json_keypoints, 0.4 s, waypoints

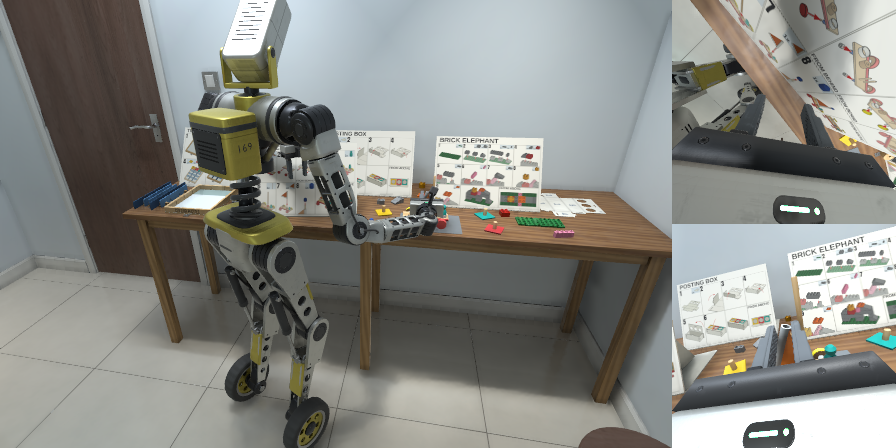R 536 -307 129, 87 48 10, 48 -88 3, 21. L 310 130 183, 0 0 -100, 96 -28 0, 51. Base. Camera -645 -906 643, 67 60 -44, 65 -76 -3
{"right": {"points": [431.1, -364.3, 117.5, 526.2, -289.2, 128.8, 545.6, -324.8, 129.8]}, "left": {"points": [310.6, 130.0, 302.6, 344.3, 120.0, 182.5, 276.4, 139.9, 182.7]}, "base": [0.0, 0.0, 0.000]}

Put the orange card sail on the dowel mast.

{"right": {"points": [436.4, -370.5, 115.9, 526.8, -290.0, 126.8, 547.8, -323.3, 127.9]}, "left": {"points": [310.8, 129.8, 302.4, 344.5, 120.0, 182.4, 276.6, 139.8, 182.5]}}
